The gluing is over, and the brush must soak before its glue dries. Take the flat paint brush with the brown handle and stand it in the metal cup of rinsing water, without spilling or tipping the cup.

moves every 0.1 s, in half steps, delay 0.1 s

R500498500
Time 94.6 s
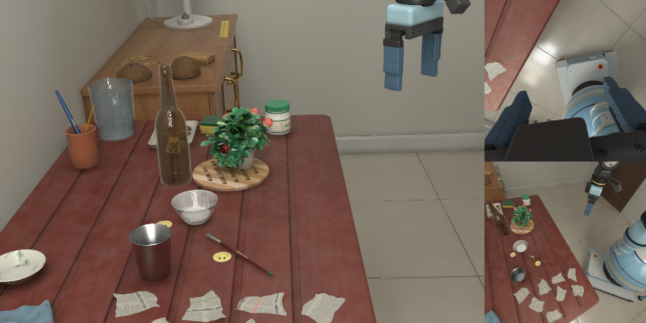C524 R566586515500600500573500568094e650469469

R492506496
R479520488501500502491
R457536480506500505500
R440552473510502510491
R427564467512502513500
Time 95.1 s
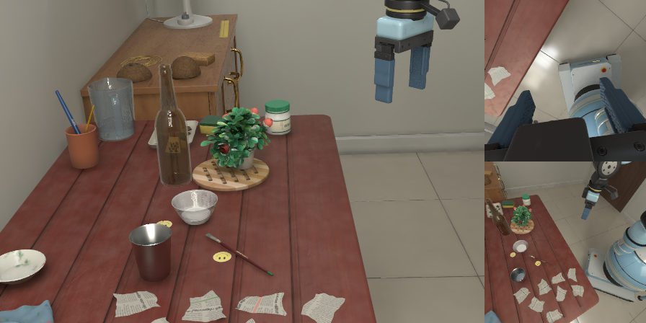C524 R560592512498600503573500568081e646470471

R422568466515502514492
R421570465516502515500
R421570465516502515493
R422570466516504515500
R419570466516504515492
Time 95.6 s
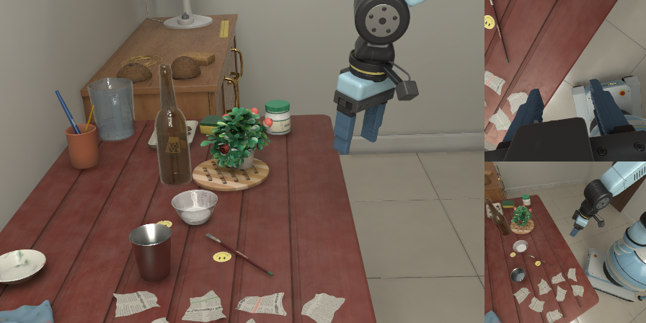C524 R539611504486598517575499566061e627475473

R422570466516502515500
R423568468516502515500
R423566468516502515495e403550435
R422568466516502515500e406558428
R425570467515502514500e408566414
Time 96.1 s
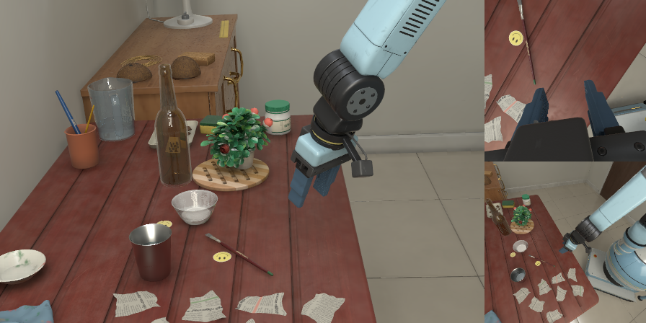C524 R518630495475592531577500564048e601486462

R429568466514502512500e413574398
R438558471510502510500e429570406
R453544478e449556439
R470526487e470534470
hold
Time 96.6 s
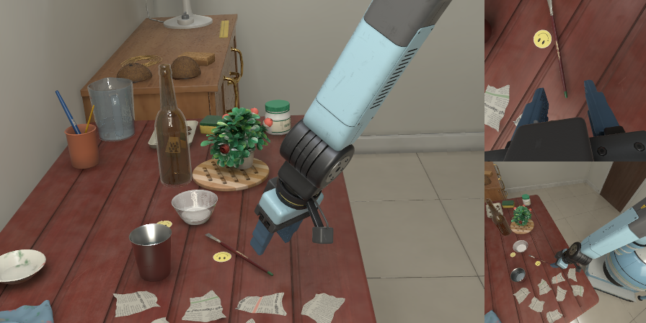C524 R503646487469587538578500563048e581503442

hold
R500498500
R500498500
hold
hold
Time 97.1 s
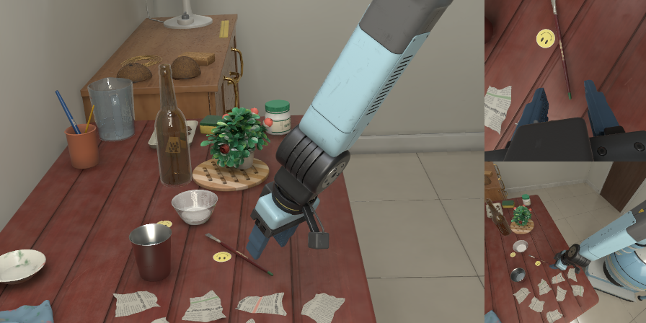C524 R502647487468587539578500563048e579505440

R500494500
hold
hold
R502496499
hold
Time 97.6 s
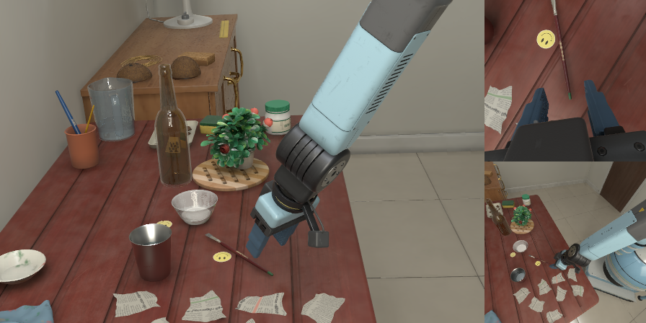C524 R502646487468587538577500563048e580504441

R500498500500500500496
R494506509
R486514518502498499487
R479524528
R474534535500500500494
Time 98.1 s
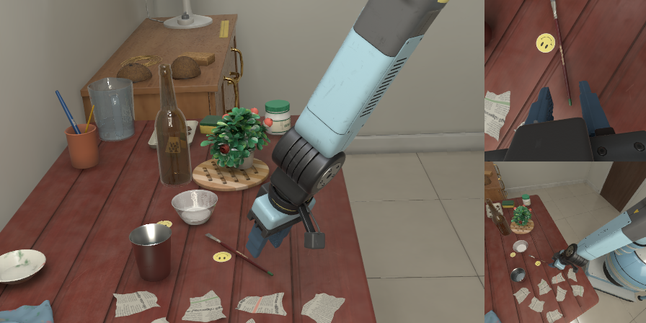C524 R499649491468587539577499564035e576507443

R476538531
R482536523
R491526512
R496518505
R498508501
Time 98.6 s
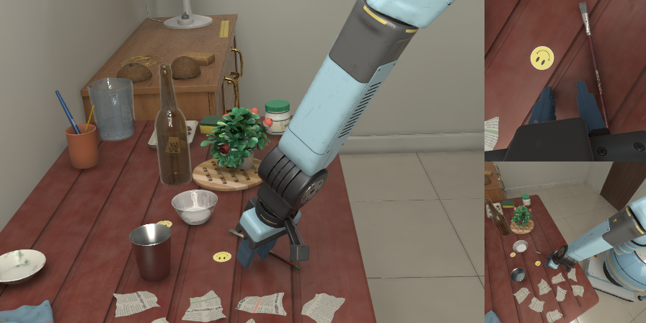C524 R495658496468587539577500564030e569515444

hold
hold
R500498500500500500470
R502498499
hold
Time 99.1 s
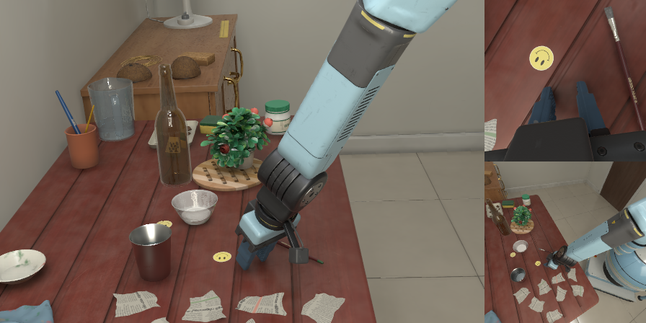C524 R495659496468587538577500564030e568516444

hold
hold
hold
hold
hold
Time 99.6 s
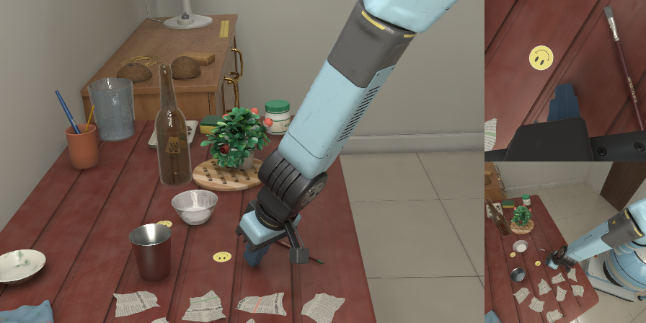C524 R495659496468587539577500564000e568516444

R517488500499498498510
R537478499496496495530
R560464500492494493500
R576458501487492490540
R584456499486492488540
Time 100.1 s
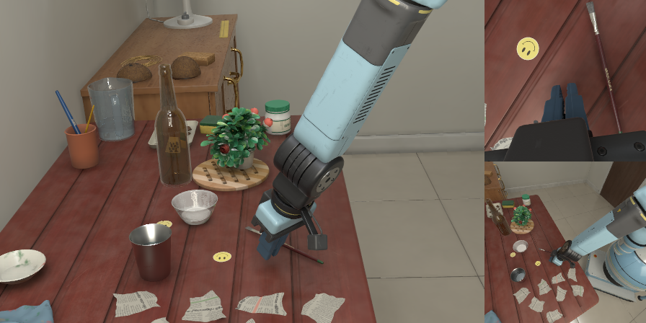C524 R506653496471590532574500567016e577505453

R584462502486492488500
R572474499490494490500
R554484502
R528492497498498497500
hold
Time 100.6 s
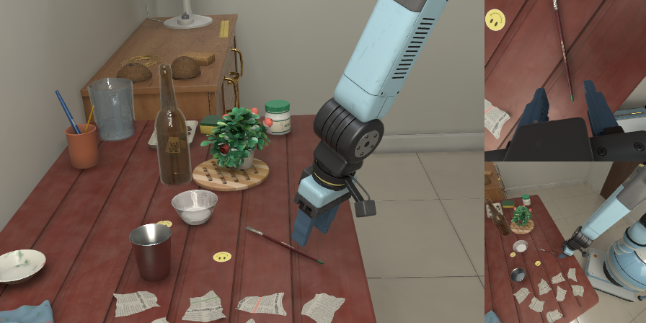C524 R522647496476594525571500570047e588495466

R501498502
R500498497
hold
hold
hold
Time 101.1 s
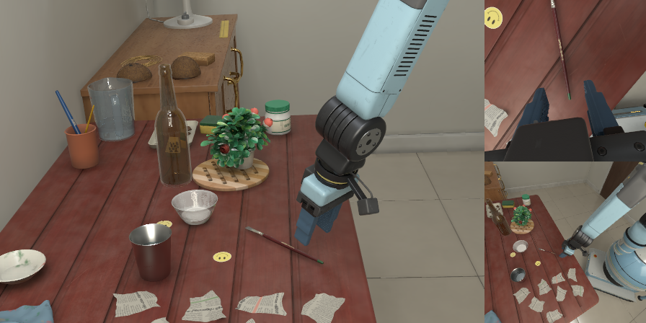C524 R522647497476594525571500570047e589495467

R500500497
hold
hold
hold
R490510513500500500494
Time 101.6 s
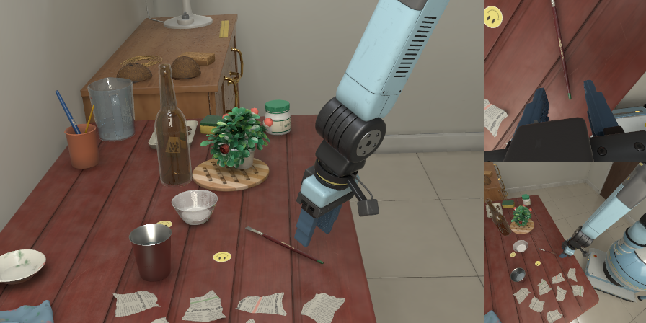C524 R522647496476594525571500570047e588495467

R478524524500502500484
R475540529
R476544528498500501491
R483540520
R493526510501500502500
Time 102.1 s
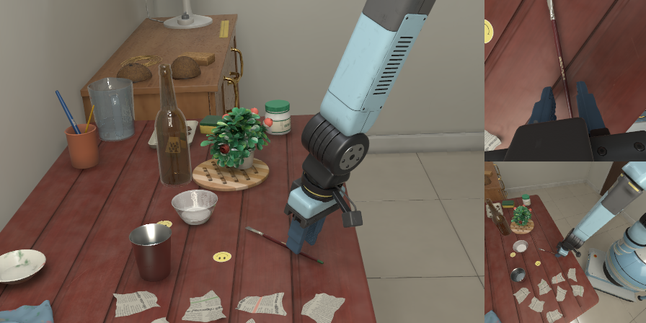C524 R517657503476594524572500570030e580502470

R498512501
hold
hold
R502498499500500500470
hold
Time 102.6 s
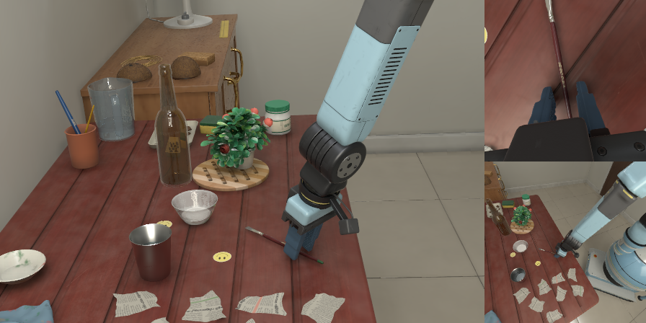C524 R516659503476594525572500570030e577505468

hold
hold
hold
hold
hold
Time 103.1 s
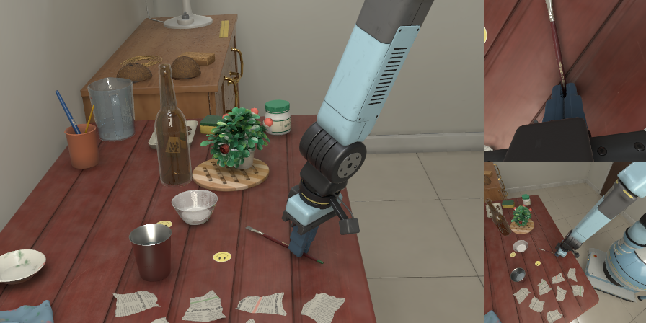C524 R516659503476594525572500570005e577505468

hold
R499478498
R499456498
R493430498496502498500
R488416494489504496500
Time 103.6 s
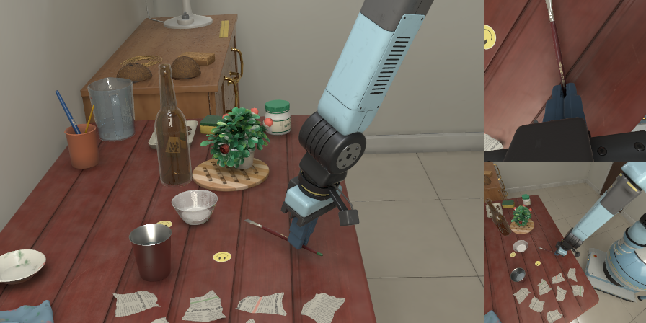C524 R516654503476594524572500570005e580502470

R481412492481508492500e568466597
R478416487473510488500e554480587
R470420483468510487500e541494581
R463420481465512487500
R456426478465512487500
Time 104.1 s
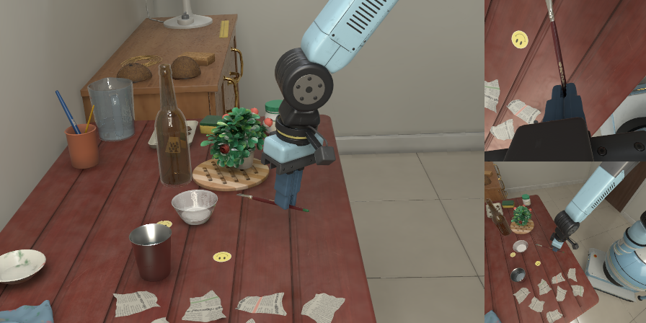C524 R510632500487599506578507563005e595495492

R449428476466512485500
R444432475466512485500
R441438475466512485500
R435444474466512485500
R430448473466512485500
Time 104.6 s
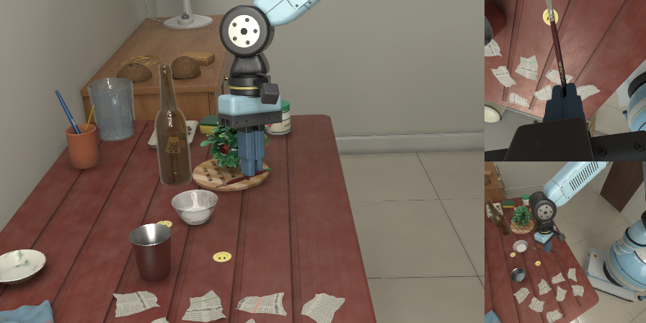C524 R494613493500597474586513549005e591503506

R427454473468512487500
R425460471468512487500
R421468469466512488500
R419476469466512485500
R418484471468512487500
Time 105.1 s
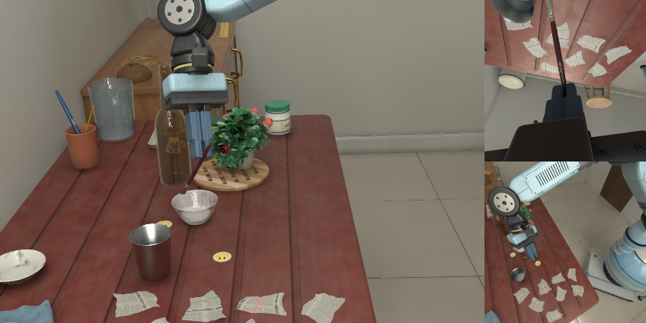C524 R473603485508584446592514535005e575523511

R420494470472512489500
R435504477481508492500
R450510480489504496500
R473508490
hold
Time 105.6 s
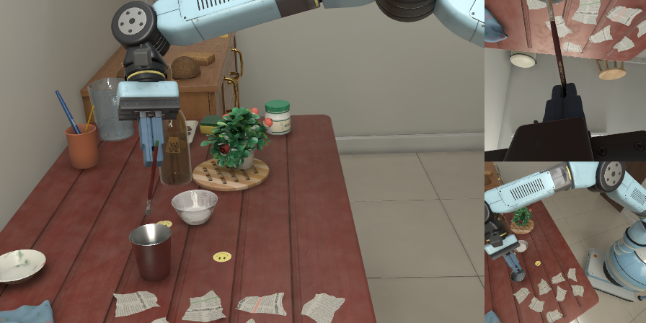C524 R458604480510574433595513528005e562542509

hold
R500498497
hold
hold
R500512500
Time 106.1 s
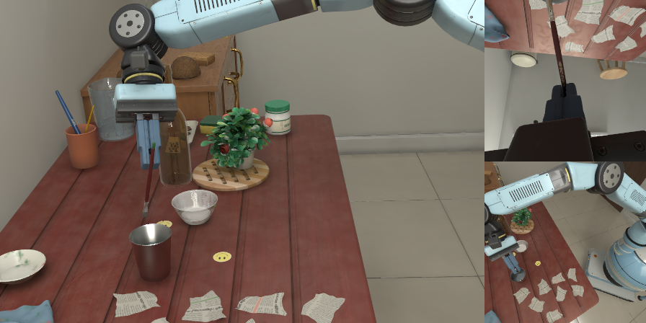C524 R458604480509574433595513528005e562542509

R500530500
R500550500e494526512
R502562499
R500568500
R502562499
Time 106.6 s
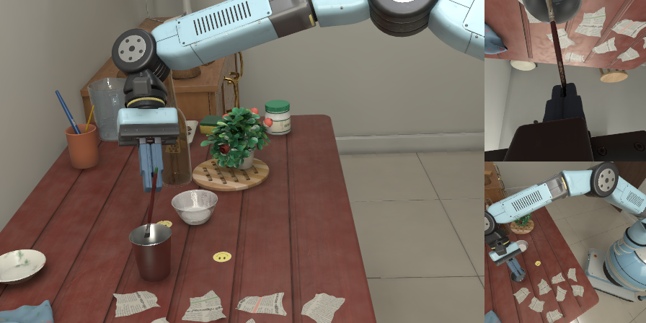C524 R458616480510574433595513528005e561547511

R502552499
R502540499
R500528500502502499500
R502518499
R502510499500500500500
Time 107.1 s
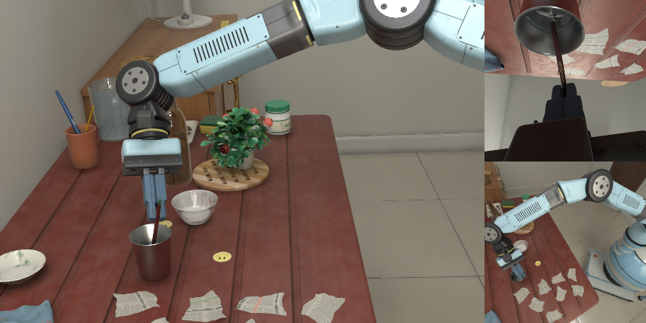C524 R458629480509574434595512527005e559553512

hold
hold
R500498500500500500521
hold
hold
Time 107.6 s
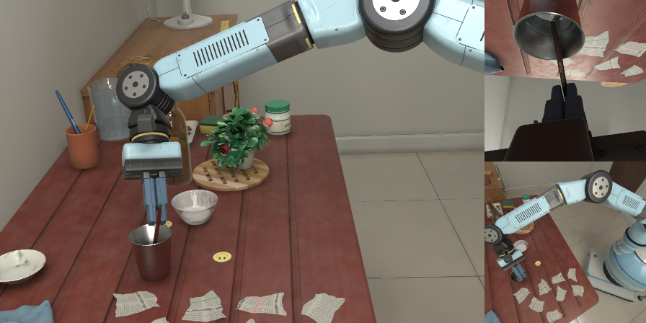C524 R458630480510574433595512527011e558554512

hold
R502496499
hold
R500494500500500500508
R500484507
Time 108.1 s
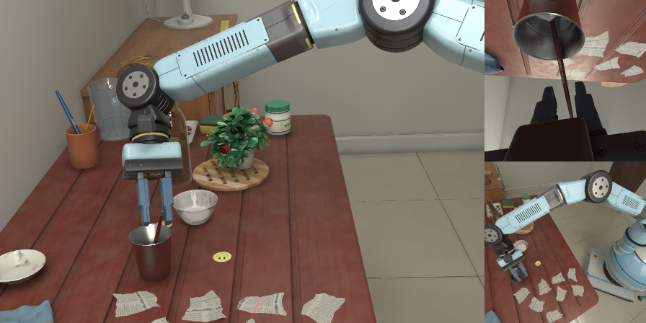C524 R458630480510574433595512527026e558554512

R499470516500500500526
R498450521
R497434522500500500538
R498418521
R499412516500500500538
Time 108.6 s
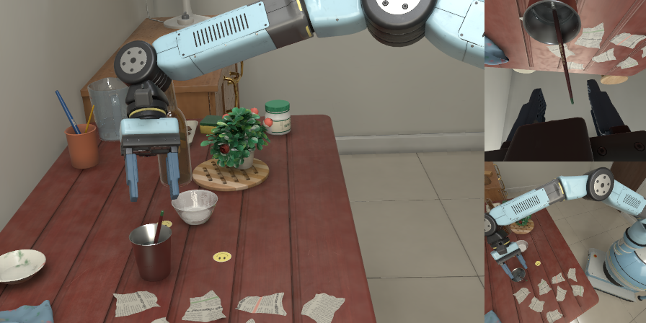C524 R457618485510574433595512527060e559551512

R500414507
R500422503
R501438502
R500456500
R502476499
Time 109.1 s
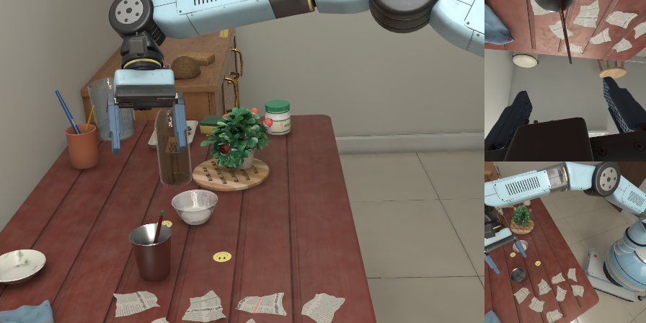C524 R457598487510574433595512527093e561545509

R502488499
hold
hold
hold
hold
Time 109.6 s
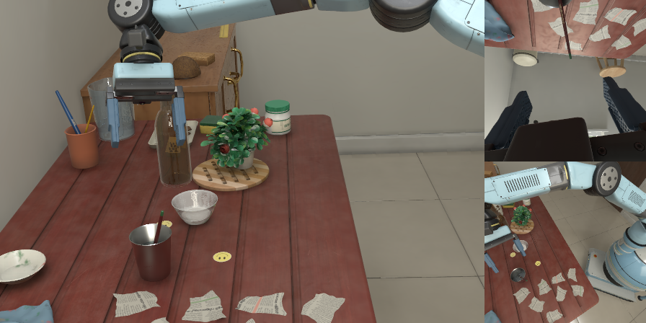C524 R457597487510574433595512527093e561545509

hold
hold
hold
hold
hold
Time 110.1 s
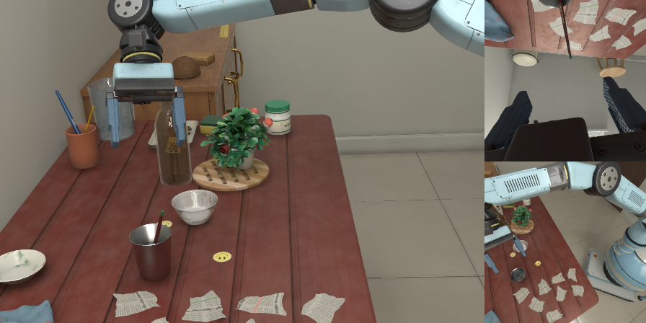C524 R457597487510574433595512527093e561545509

hold
hold
hold
hold
hold
